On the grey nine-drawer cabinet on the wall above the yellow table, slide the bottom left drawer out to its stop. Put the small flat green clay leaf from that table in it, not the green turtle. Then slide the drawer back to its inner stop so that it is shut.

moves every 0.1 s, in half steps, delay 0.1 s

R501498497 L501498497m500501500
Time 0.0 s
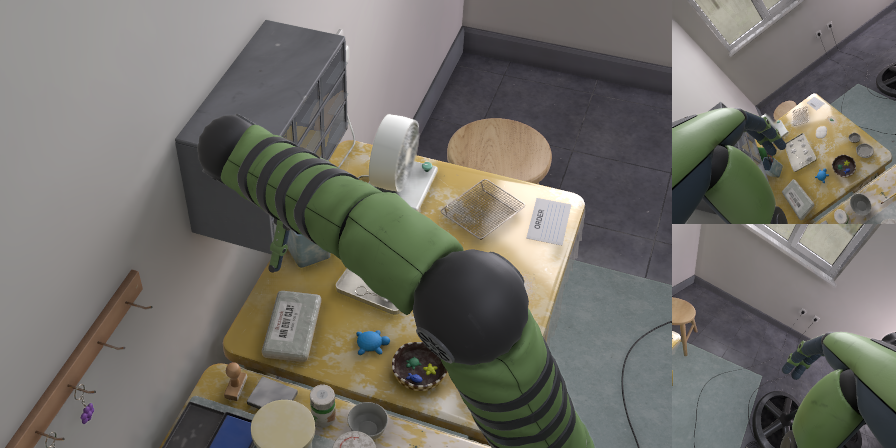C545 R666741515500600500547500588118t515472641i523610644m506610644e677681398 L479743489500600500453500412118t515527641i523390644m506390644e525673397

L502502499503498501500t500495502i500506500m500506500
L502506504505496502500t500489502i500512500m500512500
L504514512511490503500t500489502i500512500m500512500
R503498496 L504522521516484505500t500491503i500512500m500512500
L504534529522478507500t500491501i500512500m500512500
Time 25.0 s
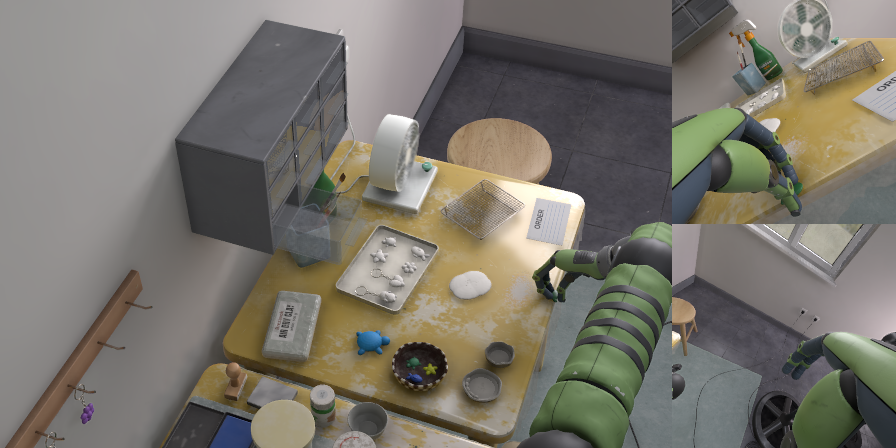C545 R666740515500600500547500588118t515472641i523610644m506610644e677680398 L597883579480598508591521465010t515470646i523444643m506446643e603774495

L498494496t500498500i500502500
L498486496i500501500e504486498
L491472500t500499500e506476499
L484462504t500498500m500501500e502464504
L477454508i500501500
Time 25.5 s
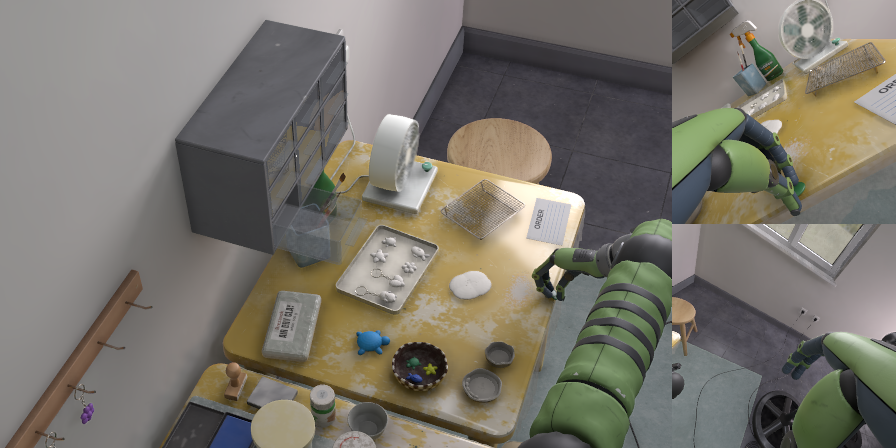C545 R666741515500600500547500588118t515472641i523610644m506610644e677681398 L596881579480598507591521465008t515469646i523445644m506446643e603772495

L473454509
L475462508i500502500m500501500
L480470506t500496499i500505500m500504500
L489482501
L495490498t500496499i500505500m500504500
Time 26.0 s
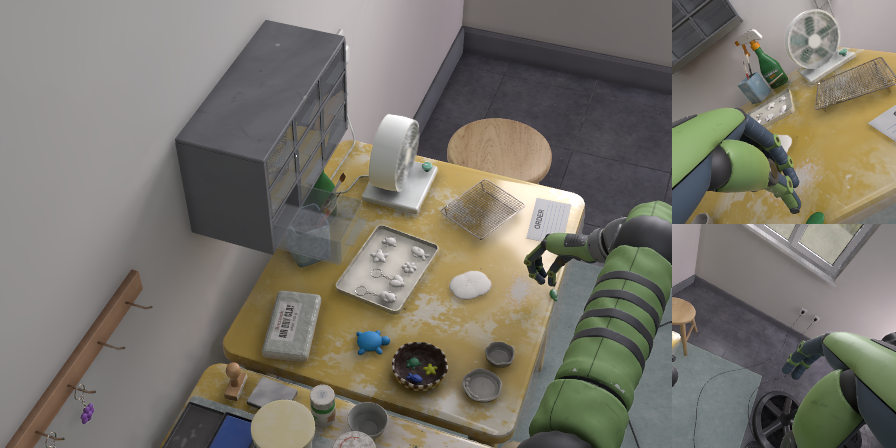C545 R666740515500600500547500588118t515472641i523610644m506610644e677681398 L591873581480598507591521464003t515466646i523448644m506449643e601763496

Lt500498499i500505500m500504500
Lt500499500i500505500m500504500
Lt500499500i499501500m500499500
Lt500497500i499501499m500500499
Lt500497500
L504502498t500502500i500498499m500497500
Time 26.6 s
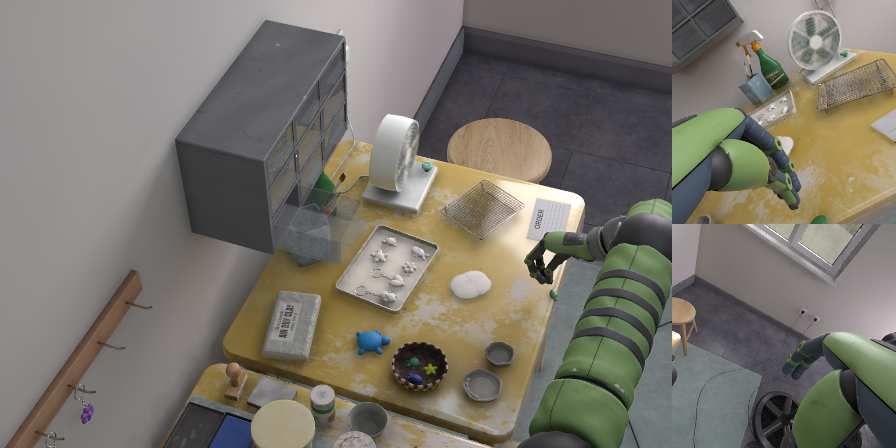C545 R666740515500600500547500588118t515472641i523610644m506610644e677681398 L591873581480598507591521465000t515463645i523452644m506452643e601762496

L508508498499498498500t500511501i500491500m500491501
L511514499499496498500t500517501i501488500m500487501
L512516498498494496500t500515501i500489500
L514518497
L514516497500496496500
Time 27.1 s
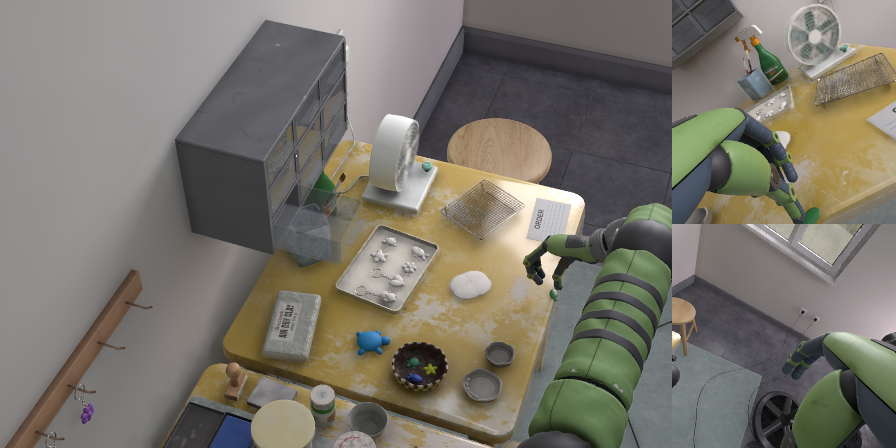C545 R666741515500600500547500588118t515472641i523610644m506610644e677681398 L593875581482598506592519467024t515478647i523439644m506439644e601765497

L514518497501496497500
L512518498501496497500
L509518500500498500500
L506518499501498502500
L503518496
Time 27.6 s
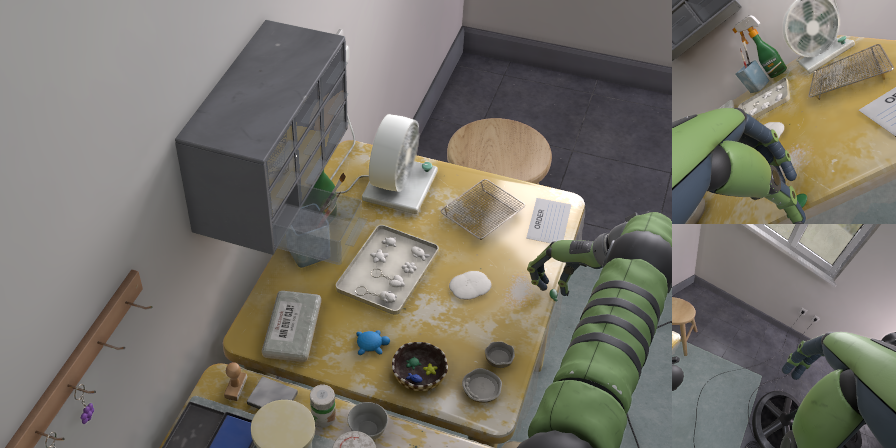C545 R666740515500600500547500588118t515472641i523610644m506610644e677681398 L595880581483598506593518469027t515480647i523438644m506438644e600771497

L501518497502500504500
L501518497
L501514497502500504500
L501508497
L501504497
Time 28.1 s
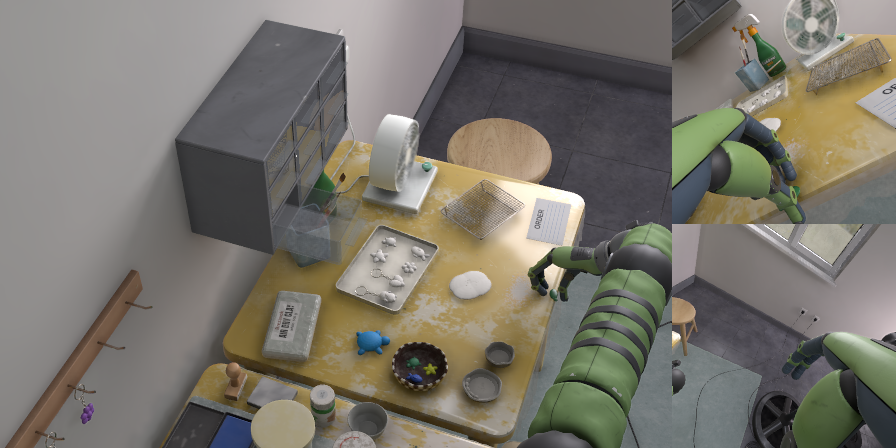C545 R666740515500600500547500588118t515472641i523610644m506610644e677681398 L596884581481598506593520469027t515480647i523438644m506438644e601778496

hold
hold
L503502496t500497500i500502500m500503500
L506500495t500495500i500504500m500505500
L508500494
L508500494t500495500i500505500m500505500
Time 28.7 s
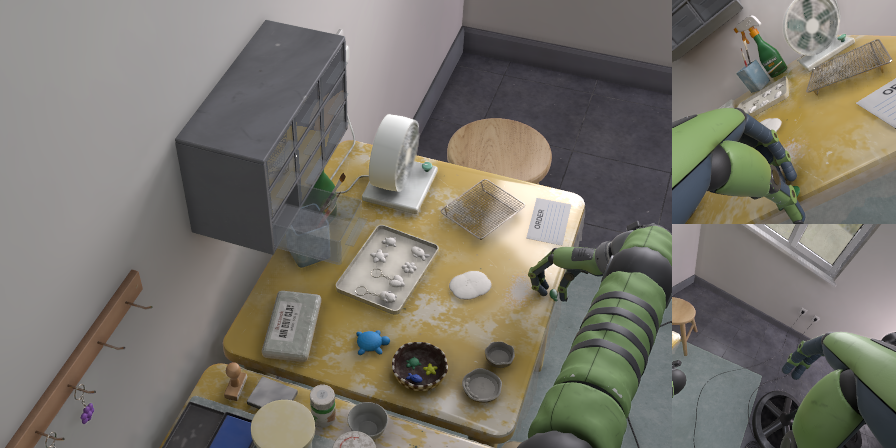C545 R666741515500600500547500588118t515472641i523610644m506610644e677681398 L596884581480598507593521470024t515478647i523439644m506440644e601779496

Lt500496499i500505500m500505500
Lt500496499
Lt500496499i500505500m500505500
Lt499500500i500505500m500500501
Lt500498500i499502499m500501500
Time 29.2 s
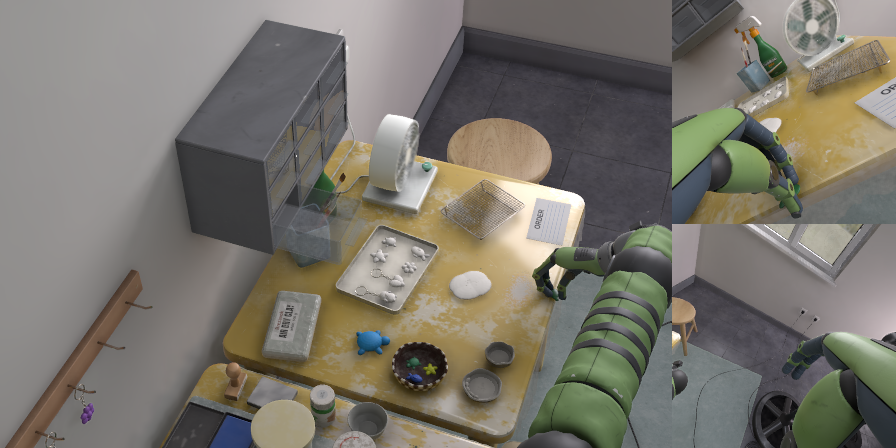C545 R666740515500600500547500588118t515472641i523610644m506610644e677681398 L597883581480598507593521470011t515471646i523444644m506445644e602778496

Lt500497500m500501499
hold
hold
L504502495
L506502495
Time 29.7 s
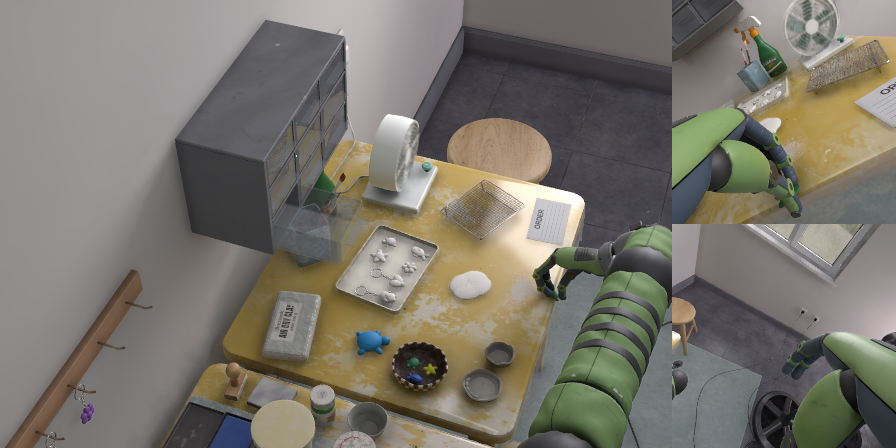C545 R666741515500600500547500588118t515472641i523610644m506610644e677681398 L597883581480598507593521469011t515471646i523445643m506445643e602778496

hold
hold
hold
L498500496497506495500t500498500
L492498497496510488500t500499500
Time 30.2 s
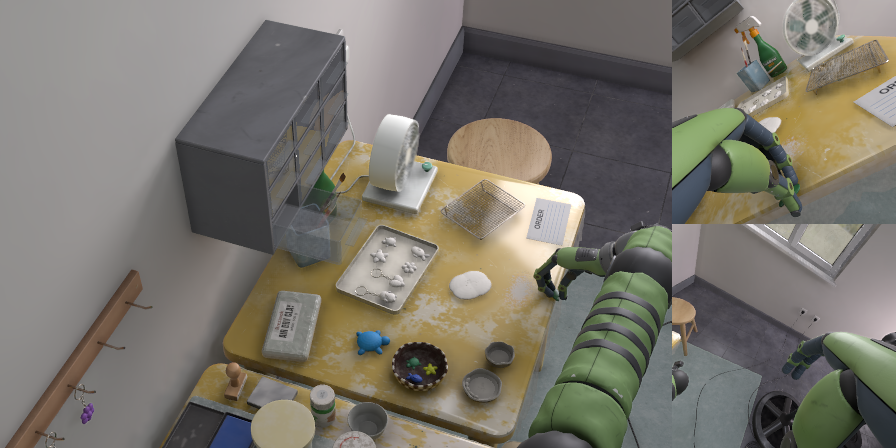C545 R666740515500600500547500588118t515472641i523610644m506610644e677681398 L597883581480598507593521469011t515470646i523444643m506444644e602779495

L490498498493510483500i500501500
L490496498493506483500m500501500
L491494500493502483500
L491494500493502483500
L491490500495500487500t500499500
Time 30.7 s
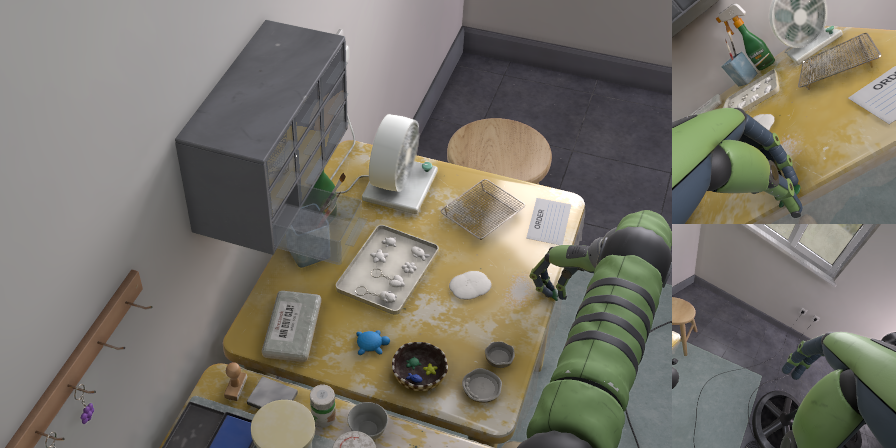C545 R666741515500600500547500588118t515472641i523610644m506610644e677681398 L597883581491600503593510464011t515471646i523445643m506445644e598770498

L492488502497500490500i500499500
L490484503
L488478504e493486504
L486472503499500498500i500501500e496480502
L484464504
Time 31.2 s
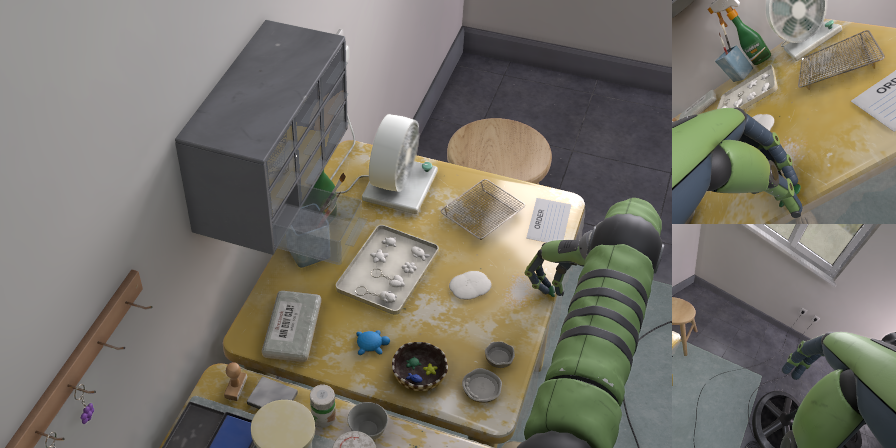C545 R666741515500600500547500588118t515472641i523610644m506610644e677681398 L595880581497600502593504464011t515471646i523444643m506445644e594765500

L482458505
L484460504
L488470504
hold
hold
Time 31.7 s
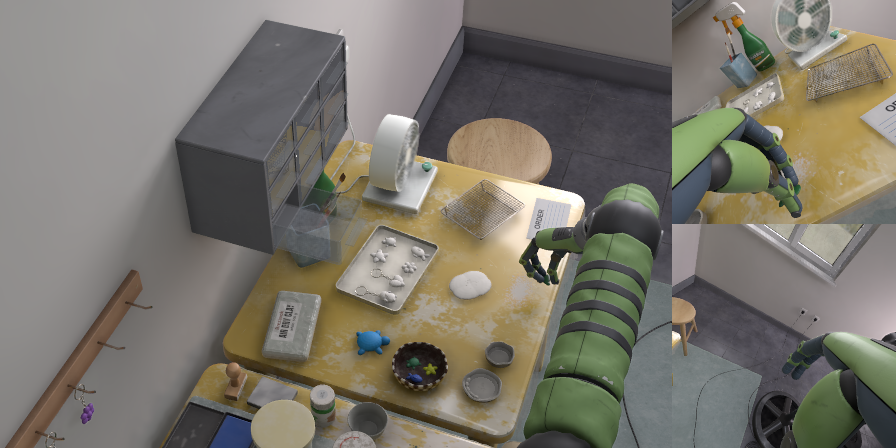C545 R666740515500600500547500588118t515472641i523610644m506610644e677681398 L592873583497600501593503464011t515471646i523445644m506445644e593758500

hold
hold
L493486495
L485474492500502500500
L470454491
L460436487501504502500
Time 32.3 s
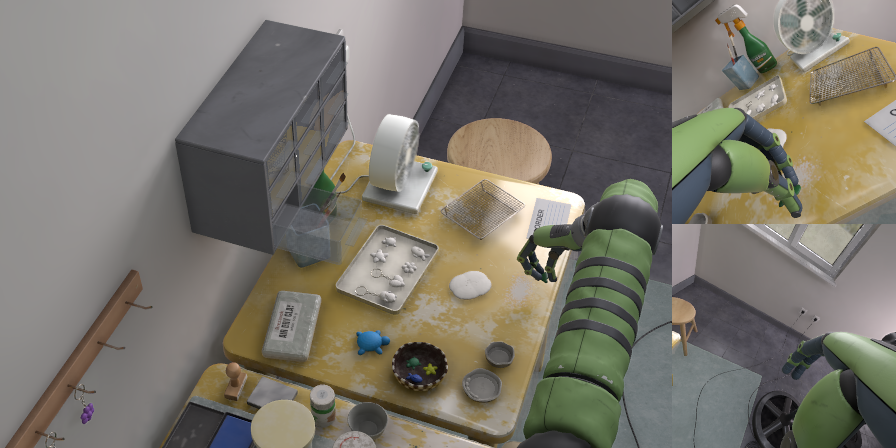C545 R666740515500600500547500588118t515472641i523610644m506610644e677681398 L590871582497600501593503463011t515471646i523445644m506445644e592756500

L445416486501504502500
L436400481501506502500e472392481
L427390481500506500500e463388476
L425386478500506500500
L424384479498506501500
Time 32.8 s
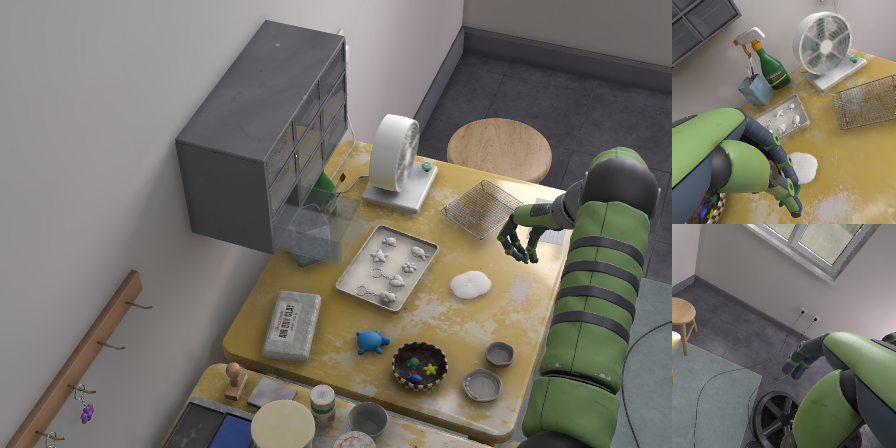C545 R666740515500600500547500588118t515472641i523610644m506610644e677681398 L577852579497600502592504460011t515471646i523445644m506445644e587736497

L425384478498506501500
L424384479498506501500
L424384479501506502500e447410458
L424386479501506502500e446414453
L425386478501506502500e445420450
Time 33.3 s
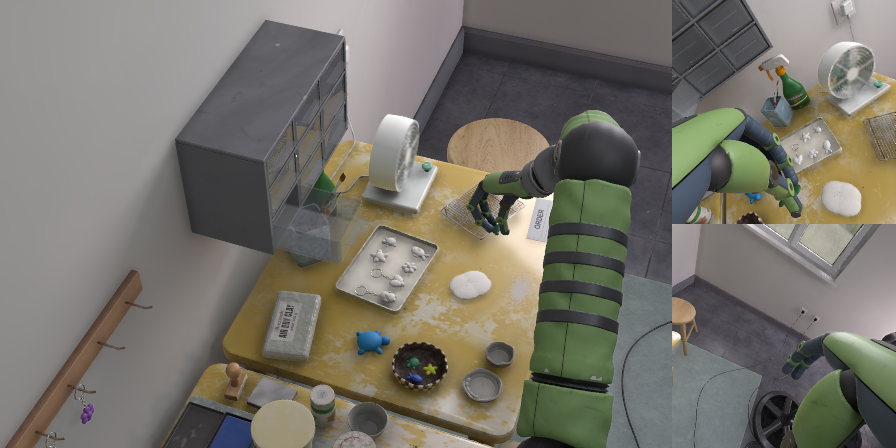C545 R666740515500600500547500588118t515472641i523610644m506610644e677681398 L561828575496600502590504456011t515471646i523445644m506445644e574713489

L425386478500506500500e437426449
L421388478500506500500e436432446
L416390476500506500500
L410398475498506501500
L400406473498506501500
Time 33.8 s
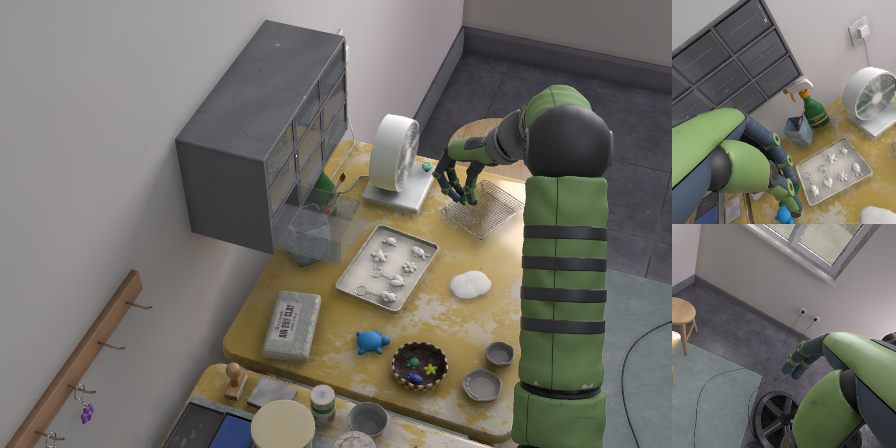C545 R666741515500600500547500588118t515472641i523610644m506610644e677681398 L544804571496600503587505452011t515471646i523445644m506445644e561697477

L393418472500506500500
L384434468500506500500
L379448466
L373466464500504500500
L371482464500504500500
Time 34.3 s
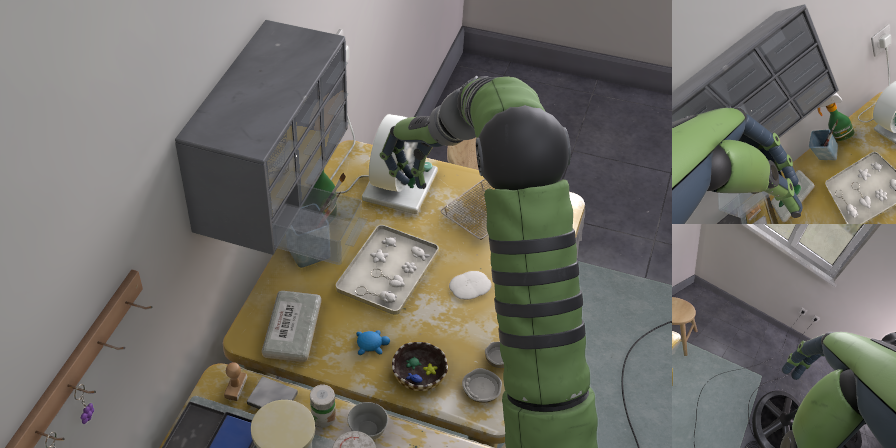C545 R666740515500600500547500588118t515472641i523610644m506610644e677681398 L520789565496600502585504448011t515471646i523445644m506445644e546687466

L369494464500504500500
L372502465500504500500
L384518468
L402536472500502500500e479512511
L434560482e493520531
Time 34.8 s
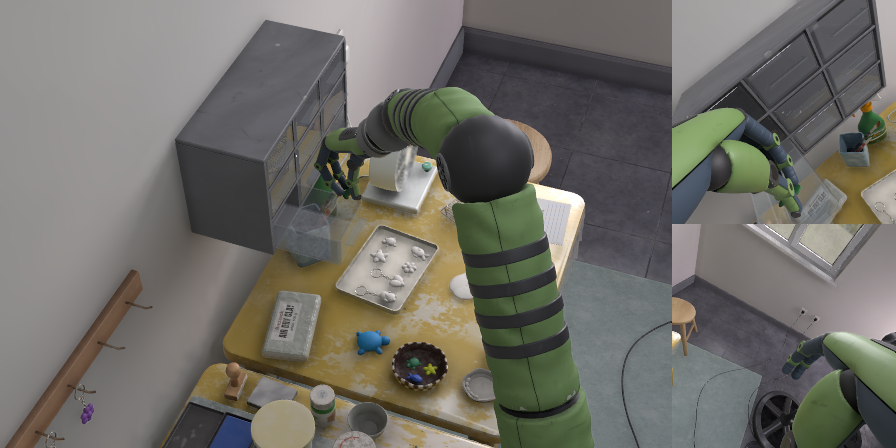C545 R666740515500600500547500588118t515472641i523610644m506610644e677681398 L493790558497600502584504446011t515471646i523445644m506445644e535686460

L463576490e506528542
L486582494e511532548
L495574496e516532544
L499556498e515526537
L501542497e513522529
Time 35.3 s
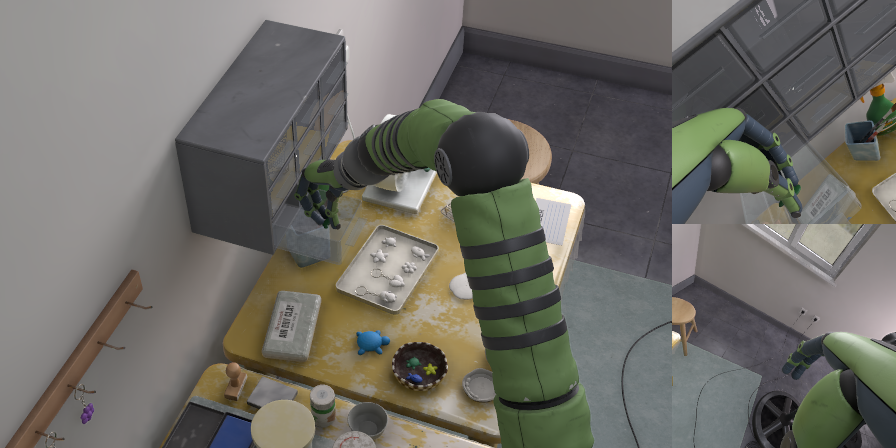C545 R666741515500600500547500588118t515472641i523610644m506610644e677681398 L486806556497600502584504445011t515471646i523445644m506445644e535691468

L501532497e510516524
L501526497e510514520
L501516497e507510514
Le505506509
hold
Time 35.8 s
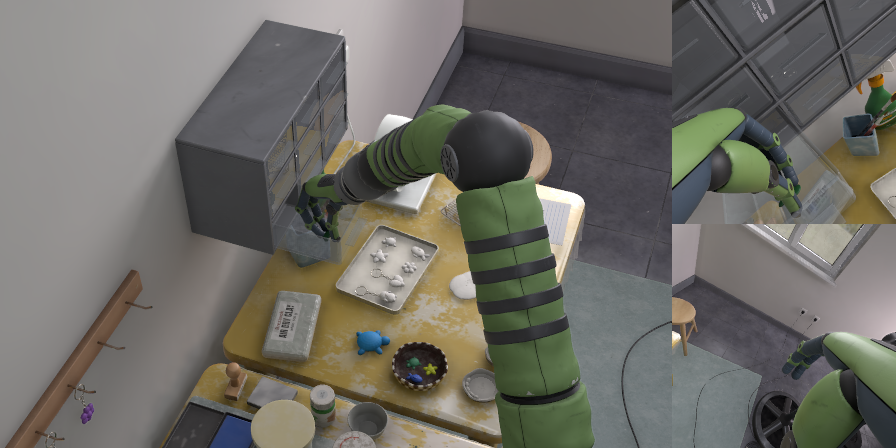C545 R666741515500600500547500588118t515472641i523610644m506610644e677681398 L486813556497600502584504445011t515471646i523445644m506445644e537695473

hold
hold
hold
L502500499
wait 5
Lt500501500i500499500m500499500
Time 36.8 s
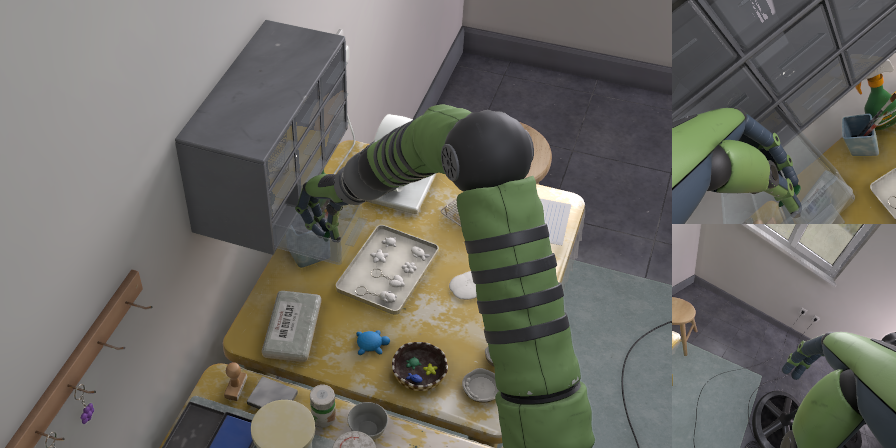C545 R666741515500600500547500588118t515472641i523610644m506610644e677681398 L486813556497600502584504445011t515471646i523445644m506445644e537695473

Lt500502500i500498500m500498500
Lt500503500i500497500m500497500
Li500498500
Lt500503500i500501500m500499500
Lt500503500i500501500
L503498496
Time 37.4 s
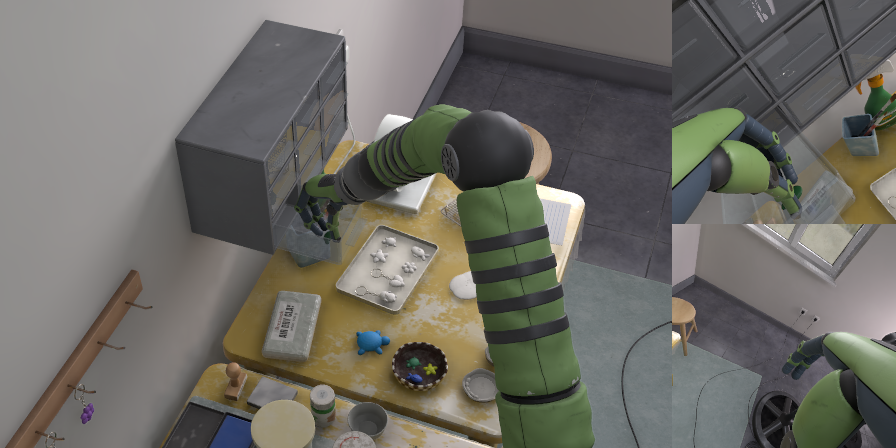C545 R666741515500600500547500588118t515472641i523610644m506610644e677681398 L486813556497600502584504445015t514472646i523443644m506442644e537695473

L503486496501500502500t501503500
L504470495502500504500
L504446495505498506500t501503500
L506424495508498512500t500502500m500501500
L513408491510496515500t500501500e526460455
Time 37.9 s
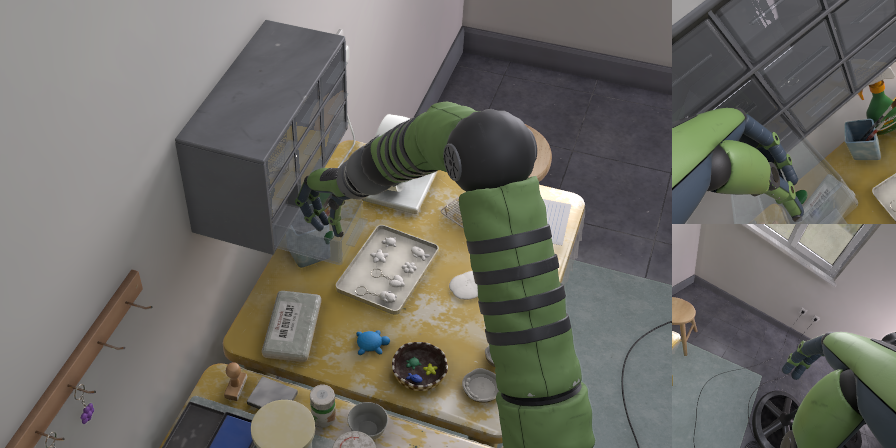C545 R666740515500600500547500588118t515472641i523610644m506610644e677681398 L486807556494600503584507446017t515475646i523444644m506442644e538693471

L525406487511494521500i500499500e533458451
L549428477515492528500
L573458467518490534500
L594484460522490538500
L602504458523490540500
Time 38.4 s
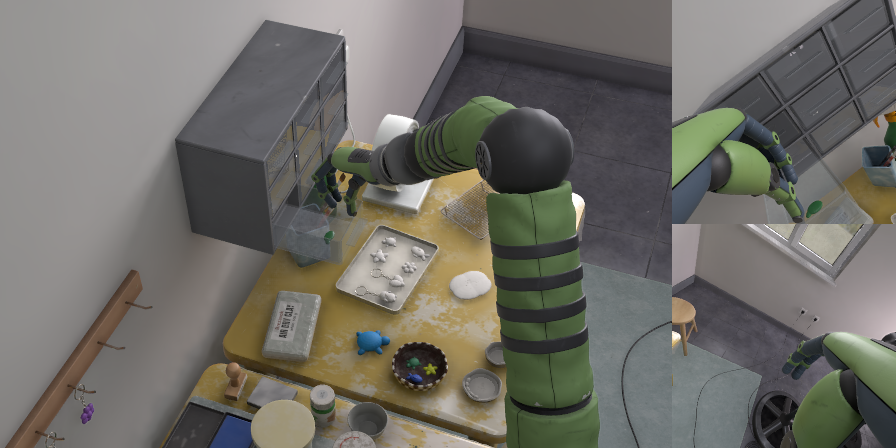C545 R666740515500600500547500588118t515472641i523610644m506610644e677681398 L494793553476596513583527452018t515475647i523443644m506443644e546684461

L600532462522492538500
L588562466519492533500
L561592475513494520500
L532606483
L505600493502498504500
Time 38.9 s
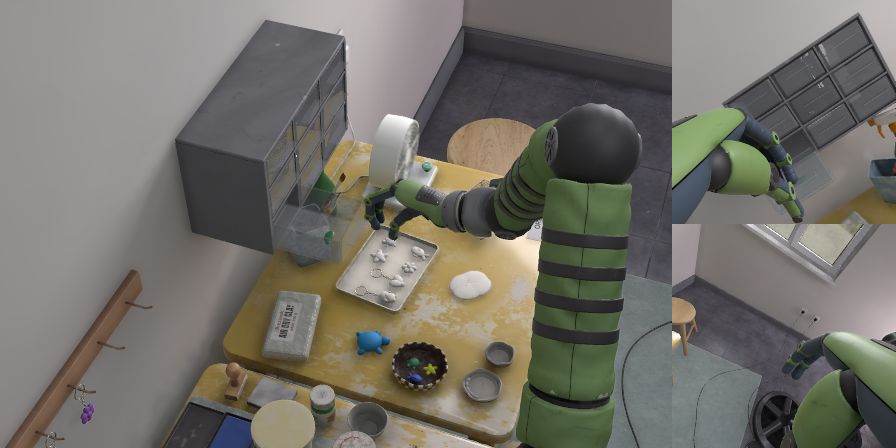C545 R666741515500600500547500588118t515472641i523610644m506610644e677681398 L511803547453585523576552462018t515475647i523443644m506443644e566689468

L491582500
L473552509
L454524515
L435506522
L422498527
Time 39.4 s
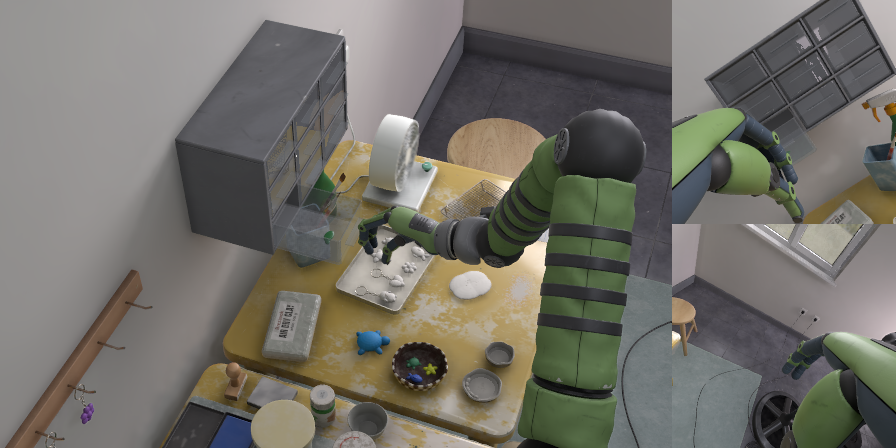C545 R666741515500600500547500588118t515472641i523610644m506610644e677681398 L508817548452585523576553462018t515475647i523443644m506443644e572701480

L411496533
L406496535
L409496534
L418496529m500499500
L435496522
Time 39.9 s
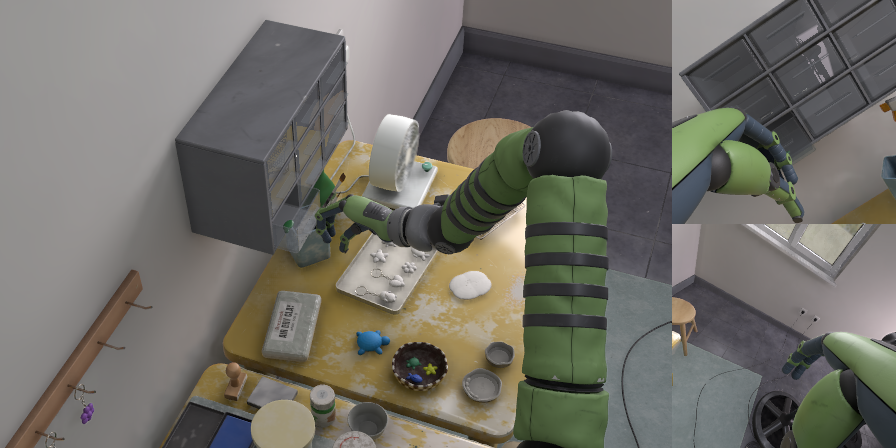C545 R666741515500600500547500588118t515472641i523610644m506610644e677681398 L488817556452585523576553462018t515475647i523443644m506443644e564705485

L450496517
L464496512
L471498509
L482498505
L488498502
